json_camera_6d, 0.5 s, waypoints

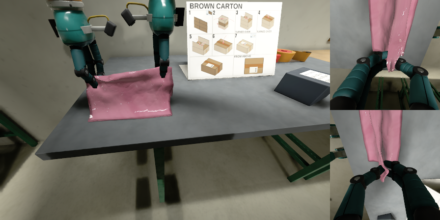R -7 -109 322, -1 76 65, -12 -65 75, 0, tips 0 -8 145, 12 4 146, -12 4 146. L -192 -85 323, -1 76 65, 12 65 -75, 0, tips 0 20 143, 12 5 144, -12 6 144. Base. Head -7 40. Camera 236, 0 -76 -65
{"right": {"position": [-0.007, -0.109, 0.322], "rotation": [-0.992, 0.078, -0.098, -0.125, -0.649, 0.751], "gripper": 0.000, "thumb": [0.000, -0.008, 0.145], "index": [0.012, 0.004, 0.146], "middle": [-0.012, 0.004, 0.146]}, "left": {"position": [-0.192, -0.085, 0.323], "rotation": [0.992, -0.071, 0.101, 0.123, 0.645, -0.754], "gripper": 0.000, "thumb": [0.000, 0.020, 0.143], "index": [0.012, 0.005, 0.144], "middle": [-0.012, 0.006, 0.144]}, "base": [0.000, 0.000, 0.000], "head": [-0.124, 0.705]}

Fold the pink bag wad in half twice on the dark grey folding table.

{"right": {"position": [0.004, -0.132, 0.248], "rotation": [-0.990, 0.091, -0.106, -0.140, -0.643, 0.753], "gripper": 0.000, "thumb": [0.000, 0.017, 0.130], "index": [0.012, -0.016, 0.136], "middle": [-0.012, -0.015, 0.135]}, "left": {"position": [-0.183, -0.110, 0.250], "rotation": [0.991, -0.076, 0.110, 0.133, 0.643, -0.754], "gripper": 0.000, "thumb": [0.000, 0.000, 0.135], "index": [0.012, 0.019, 0.136], "middle": [-0.012, 0.020, 0.136]}, "base": [0.000, 0.000, 0.000], "head": [-0.122, 0.703]}
